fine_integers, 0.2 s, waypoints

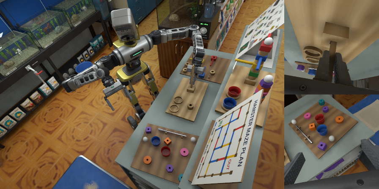R 433 -320 246, 77 0 -64, 0 -100 0, 110. L 481 198 88, 29 -55 -79, 88 47 0, 11. Base. Camera 1071 -462 1010, -60 27 -75, 55 82 -16
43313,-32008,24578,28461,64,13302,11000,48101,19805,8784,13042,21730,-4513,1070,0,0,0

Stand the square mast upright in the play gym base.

43377,-32001,24546,28465,64,13287,11000,48105,19797,8641,13083,21810,-4472,17,-8,-6,0
